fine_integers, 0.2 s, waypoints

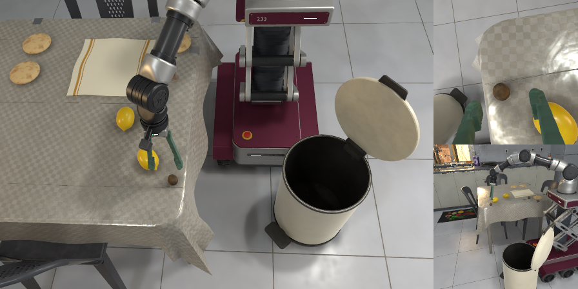R 698 -329 833, 21 1 -98, 5 -100 0, 62. Camera 1163 -106 1745, -50 -7 -86, -5 100 -6
69837,-32916,83253,-31226,-838,-3276,6242

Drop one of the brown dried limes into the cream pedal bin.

69953,-32770,82699,-31216,-837,-3295,6242
